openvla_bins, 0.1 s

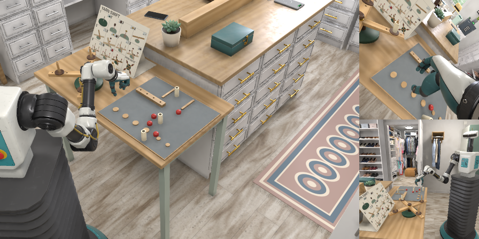R -292 -141 1755, -2 72 69, 46 -61 65, 43, tips 15 18 124, 24 76 125, 6 76 125, -10 40 66, -21 40 59. Base. Camera 2088, 2 -73 -69

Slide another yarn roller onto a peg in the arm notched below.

128 128 128 128 128 128 115 128 128 128 128 128 128 128 128 128 128 128 128 128 128 128 116 122 131
